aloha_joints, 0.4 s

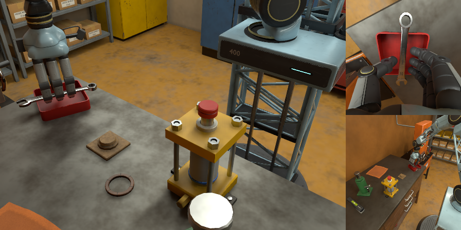R joints 50 34 21 103 -13 45 -87, 608 -362 951, 2 3 -100, 44 90 4, 31, tips 0 -28 176, 30 25 178, 0 26 178, -30 25 178. Torso joints 491. Base. Camera 1010 342 1398, -65 -49 -58, -61 79 0
[0.874, 0.599, 0.364, 1.798, -0.234, 0.794, -1.515, 0.20, 0.000, -0.028, 0.176, 0.030, 0.025, 0.178, 0.000, 0.026, 0.178, -0.030, 0.025, 0.178, 0.491, 0.000, 0.000, 0.000]

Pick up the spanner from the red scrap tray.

[0.856, 0.607, 0.348, 1.804, -0.249, 0.778, -1.488, 0.20, 0.000, -0.028, 0.176, 0.030, 0.025, 0.178, 0.000, 0.027, 0.179, -0.030, 0.026, 0.178, 0.491, 0.000, 0.000, 0.000]
